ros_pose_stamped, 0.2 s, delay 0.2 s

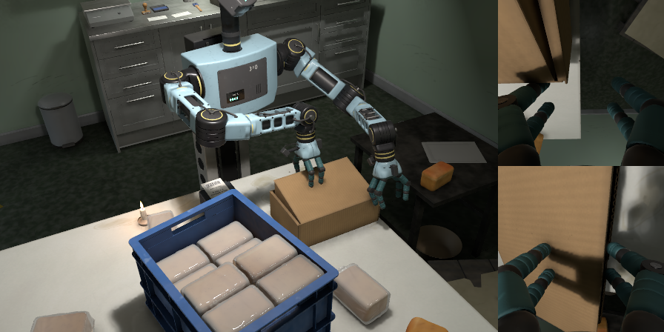R 435 47 142, 17 -3 -98, -98 13 -18, 64, tips 18 -43 131, 19 38 131, -19 38 131, -19 -43 131. L 645 210 107, 34 -4 -94, 15 99 2, 71, tips 19 43 131, 19 -44 131, -19 -43 131, -19 43 131. Base. Camera 1425 -741 1064, -72 41 -57, 53 85 -6
right_pose: {position: {x: 0.4349, y: 0.0467, z: 0.1420}, orientation: {x: -0.654, y: 0.751, z: -0.067, w: 0.058}}
right_gripper: {position: 0.0644}
right_thumb: {thumb_x: 0.0182, thumb_y: -0.0428, thumb_z: 0.1311}
right_index: {index_x: 0.0186, index_y: 0.0378, index_z: 0.1312}
right_middle: {middle_x: -0.0186, middle_y: 0.0383, middle_z: 0.1312}
right_ring: {ring_x: -0.0186, ring_y: -0.0425, ring_z: 0.1310}
left_pose: {position: {x: 0.6450, y: 0.2101, z: 0.1074}, orientation: {x: 0.077, y: 0.982, z: -0.005, w: 0.174}}
left_gripper: {position: 0.0710}
left_thumb: {thumb_x: 0.0185, thumb_y: 0.0432, thumb_z: 0.1311}
left_index: {index_x: 0.0186, index_y: -0.0440, index_z: 0.1306}
left_middle: {middle_x: -0.0186, middle_y: -0.0429, middle_z: 0.1313}
left_ring: {ring_x: -0.0186, ring_y: 0.0428, ring_z: 0.1312}
base: {forward: 0.0000, left: 0.0000, turn_left: 0.000}

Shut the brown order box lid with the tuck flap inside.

right_pose: {position: {x: 0.4300, y: 0.0466, z: 0.1218}, orientation: {x: -0.653, y: 0.754, z: 0.055, w: -0.044}}
right_gripper: {position: 0.0651}
right_thumb: {thumb_x: 0.0182, thumb_y: -0.0408, thumb_z: 0.1311}
right_index: {index_x: 0.0186, index_y: 0.0399, index_z: 0.1311}
right_middle: {middle_x: -0.0186, middle_y: 0.0402, middle_z: 0.1312}
right_ring: {ring_x: -0.0186, ring_y: -0.0405, ring_z: 0.1310}
left_pose: {position: {x: 0.6448, y: 0.2097, z: 0.1075}, orientation: {x: 0.078, y: 0.982, z: -0.004, w: 0.174}}
left_gripper: {position: 0.0712}
left_thumb: {thumb_x: 0.0185, thumb_y: 0.0426, thumb_z: 0.1310}
left_index: {index_x: 0.0186, index_y: -0.0439, index_z: 0.1314}
left_middle: {middle_x: -0.0186, middle_y: -0.0431, middle_z: 0.1313}
left_ring: {ring_x: -0.0186, ring_y: 0.0431, ring_z: 0.1312}
